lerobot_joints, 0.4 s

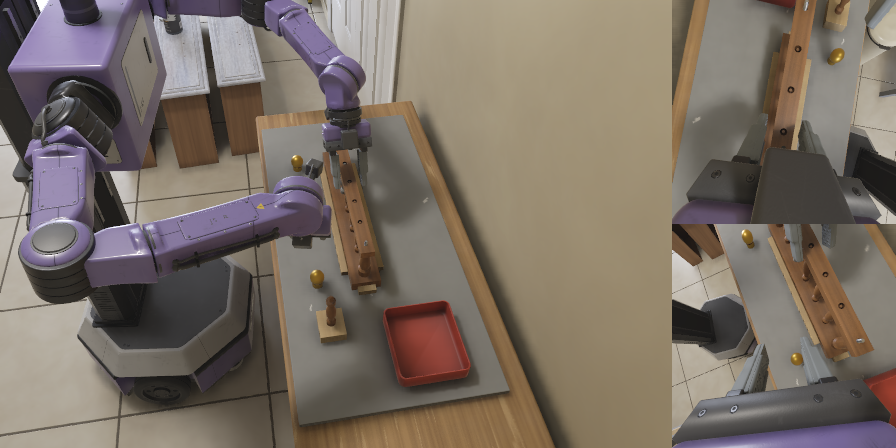R joints 115 82 60 109 95 82 -88, 458 -305 156, 5 50 -86, 100 -9 0, 46. L joints 85 5 90 69 74 72 139, 546 -143 128, 7 -46 -88, -99 -14 -1, 46. Torso joints 638. Base. Camera 487 -1022 988, 2 66 -75, 100 -3 0
{"right_j1.pos": 115.3, "right_j2.pos": 81.9, "right_j3.pos": 60.0, "right_j4.pos": 109.1, "right_j5.pos": 95.2, "right_j6.pos": 82.4, "right_j7.pos": -88.5, "right_grip.pos": 49, "left_j1.pos": 84.7, "left_j2.pos": 4.9, "left_j3.pos": 90.2, "left_j4.pos": 69.1, "left_j5.pos": 74.3, "left_j6.pos": 72.1, "left_j7.pos": 139.5, "left_grip.pos": 49, "t1.pos": 638.5, "forward.pos": 0.0, "left.pos": 0.0, "turn_left.pos": 0.0}

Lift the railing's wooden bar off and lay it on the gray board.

{"right_j1.pos": 115.3, "right_j2.pos": 81.9, "right_j3.pos": 60.0, "right_j4.pos": 109.1, "right_j5.pos": 95.3, "right_j6.pos": 82.4, "right_j7.pos": -88.5, "right_grip.pos": 49, "left_j1.pos": 85.1, "left_j2.pos": 4.9, "left_j3.pos": 90.3, "left_j4.pos": 69.0, "left_j5.pos": 74.5, "left_j6.pos": 72.4, "left_j7.pos": 139.4, "left_grip.pos": 19, "t1.pos": 638.5, "forward.pos": 0.0, "left.pos": 0.0, "turn_left.pos": 0.0}
